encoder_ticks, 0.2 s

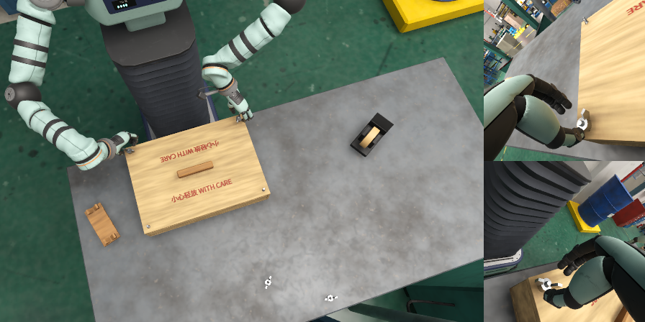R joints 49 43 -40 83 136 -116 -45, 442 -175 970, 0 0 -100, -56 83 0, 32, tips 13 17 105, 17 62 105, 3 62 105. L joints 90 56 -107 120 77 -96 160, 443 209 969, 0 0 -100, -81 -58 0, 31, tips 13 -17 104, 18 -60 105, 4 -62 105. Torso joints 335. Base. Camera 945 44 2091, -29 10 -95, 31 95 1
2607,2538,1598,2992,3600,731,1532,32,13,17,105,17,62,105,3,62,105,3069,2685,831,3417,2927,956,3868,31,13,-17,104,18,-60,105,4,-62,105,335,0,0,2048

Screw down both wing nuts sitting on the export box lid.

2606,2536,1598,2990,3597,732,1530,33,13,16,105,17,63,105,3,62,105,3067,2684,831,3415,2924,957,3868,33,12,-16,104,18,-61,105,4,-63,105,335,0,0,2048
